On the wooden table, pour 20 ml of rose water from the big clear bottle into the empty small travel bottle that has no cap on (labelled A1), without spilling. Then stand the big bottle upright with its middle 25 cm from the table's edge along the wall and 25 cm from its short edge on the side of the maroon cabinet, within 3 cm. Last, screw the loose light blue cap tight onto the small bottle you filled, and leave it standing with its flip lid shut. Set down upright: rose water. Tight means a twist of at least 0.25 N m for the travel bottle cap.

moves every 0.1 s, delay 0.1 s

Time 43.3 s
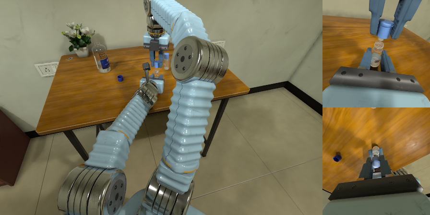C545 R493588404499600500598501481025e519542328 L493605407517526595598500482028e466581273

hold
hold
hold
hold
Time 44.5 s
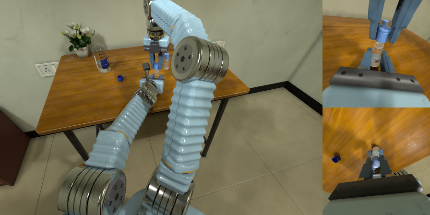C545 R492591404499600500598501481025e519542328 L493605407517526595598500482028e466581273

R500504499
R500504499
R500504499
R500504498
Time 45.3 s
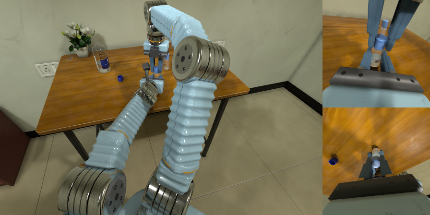C545 R492595404499600500598501481025e519542328 L493605407517526595598500482028e466581273

hold
R501499499500510500500
R501499499500522500500
R500499499500537500500
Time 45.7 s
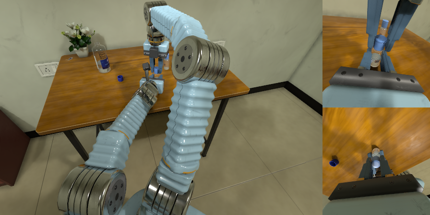C545 R492595404499600500595501469025e519541327 L493605407517526595598500482028e466581273

R500499499500548500500
R500499500500555500500
R500499500500557500500
R501499500500556500500
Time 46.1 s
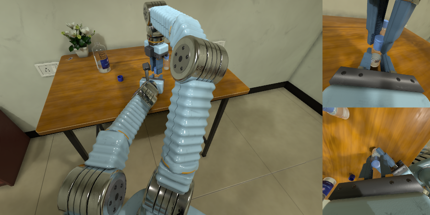C545 R492595404500600500555500416025e517541327 L493605407517526595598500482028e465581273

R501499500500556500500
R501499500500556500500e501503503
R501499500500557500500
R501499500500557500500
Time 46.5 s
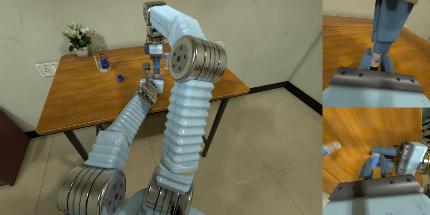C545 R492596404500600500484500401025e517541327 L493605407517526595598500482028e465581273

R501499500500557500500
R501499500500557499500
R502500500500557499500
R502500500500556500500
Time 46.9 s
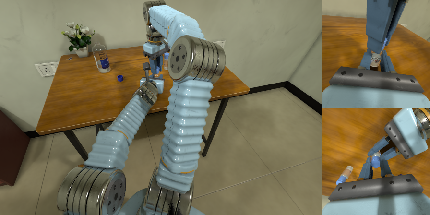C545 R492595404501600500420500439025e516541328 L493604407517526595598500482028e465581273

R502499500501556500500
R502500500500556499500
R502500500500557499500
R502500500500557500500
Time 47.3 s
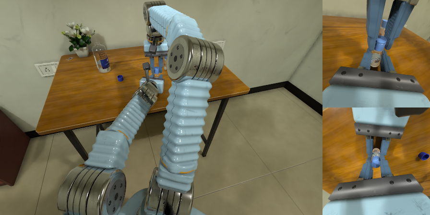C545 R492596404500600499400501510025e515541328 L493604407517526595598500482028e465581273

R502500499501556500500
R502500499500556500500
R502500499500556499500e502501502
R502500499500556499500
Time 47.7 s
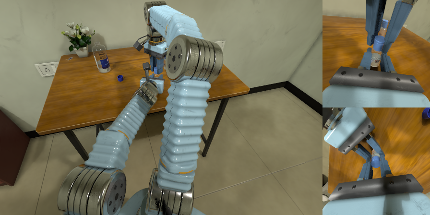C545 R492596404500600499433500574025e515541327 L493604407517526595598500482028e466581273

R502500499500556500500
R502500499500557500500
R502500498500557500500
R501500498500557499500
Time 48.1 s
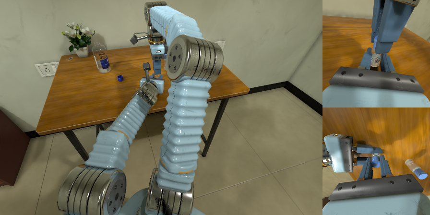C545 R493596404499600500502500600025e515540327 L493605407517526595598500482028e466581273

R501500498500557499500
R501500498500556500500
R501500498500553500500
R501500498500539500500
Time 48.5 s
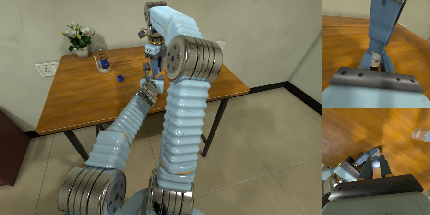C545 R493596404499600500568500573025e514540326 L493605407517526595598500482028e466581273

R501500499499523500500
R501499499500512500500
R501499499500510500500
R501499499500509499500
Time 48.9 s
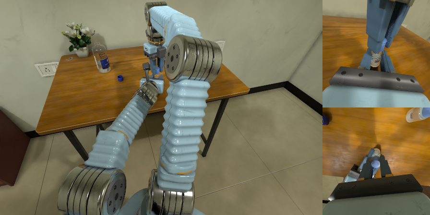C545 R492596404499600500584501554025e514540326 L493605407517526595598500482028e466581273

R501499499500508500500
R501499499500506500500
hold
hold
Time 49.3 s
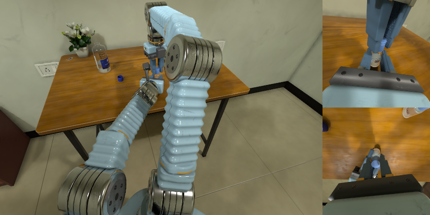C545 R493596404499600500589501547025e514540326 L493605407517526595598500482028e466581273

hold
R501499499500499500514
R501499499500499500511
hold
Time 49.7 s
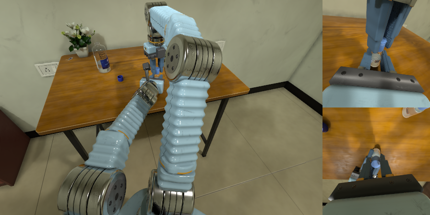C545 R493596404499600500588501547036e514540326 L493605407517526595598500482028e465581273

hold
R500498499500499500500
R500498499500497500500
R500498499500486500500
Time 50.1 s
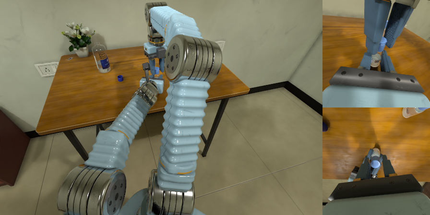C545 R493596404499600500587501548036e514540326 L493605407517526595598500482028e466581273

R499498499500469500500
R499497499501455500500
R500497499501447500500
R501497499501444500500e504502503
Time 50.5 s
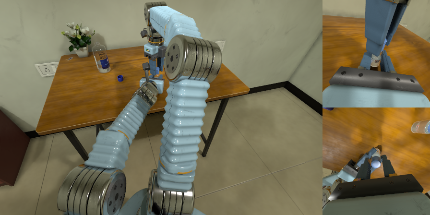C545 R492596404500600500552500585036e514540326 L493605407517526595598500482028e466581273

R500498499500442499500
R500498499500442500500
R499498499500442500500
R501498499500442500500
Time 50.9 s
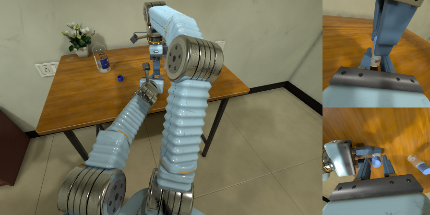C545 R492596404500600500478500598036e515540327 L493605407517526595598500482028e466581273

R501498499500442500500
R500498499500443500500
R500498499500442500500
R500499499500442500500
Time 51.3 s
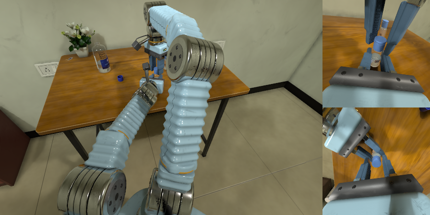C545 R492596404500600500416500555036e515540327 L493605407517526595598500482028e466581273

R501499499500443500500
R500498499500449500500
R500498499500459500500
R500498499500473500464
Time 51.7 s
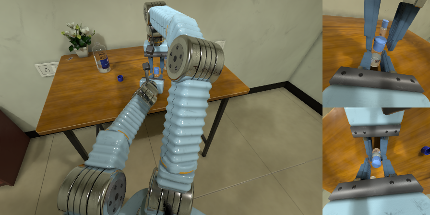C545 R492596404500600500401500490036e515540327 L493605407517526595598500482028e466581273

R501499499500487500500
hold
hold
R501498499500500500500
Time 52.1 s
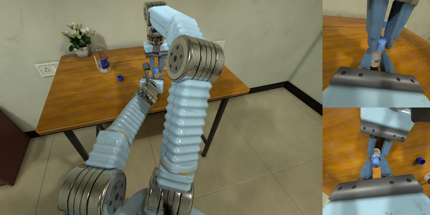C545 R492596404500600500402500478025e515541327 L493605407517526595598500482028e466581273

hold
hold
R500498499500510500500e503502503
R500498499500521500500
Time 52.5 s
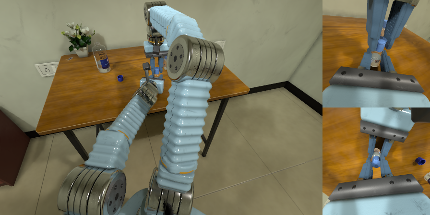C545 R492596404500600500402500481025e516541327 L493605407517526595598500482028e466581273

R500498499500535500500
R500498499500544500500
R500499499500550500500
R500499500500552500500
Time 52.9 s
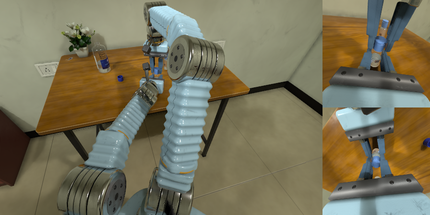C545 R492596404500600500406500535025e515541327 L493605407517526595598500482028e465581273

R501499500500552500500
R501499500501552500500
R501499500501552500500
R501499500500552499500
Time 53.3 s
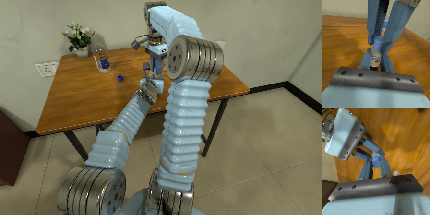C545 R492596404500600500450500587025e515540327 L493605407517526595598500482028e465581273

R501499500500552500500
R501499500501550500500
R501499500501541500500
R502499500500531499500
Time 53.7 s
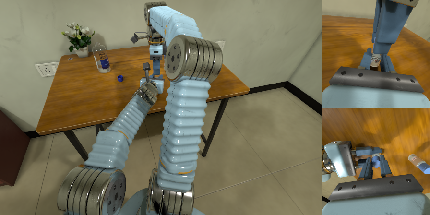C545 R492596404500600500512500599025e514540326 L493605407517526595598500482028e465581273

R502499500500524499500
R502499500500521500500
R502498500500517500500
R502499500500512500500
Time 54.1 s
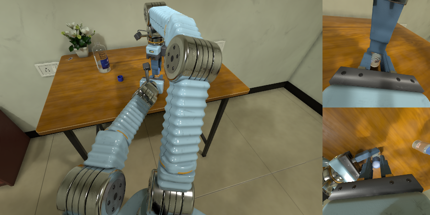C545 R492596404499600500539500592024e514540327 L493605407518526595598501481028e465581273

R502499500500509499500
R502499500500508499500
R500498499500499500500 L500498498500500500500
hold
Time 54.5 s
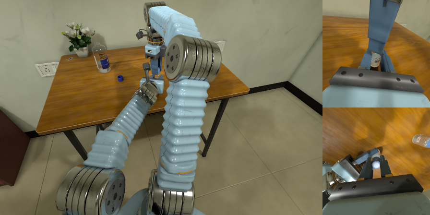C545 R492596404500600500546500589024e514540327 L493605407518526595598500481028e465581273

hold
hold
hold
R501498499500505500500
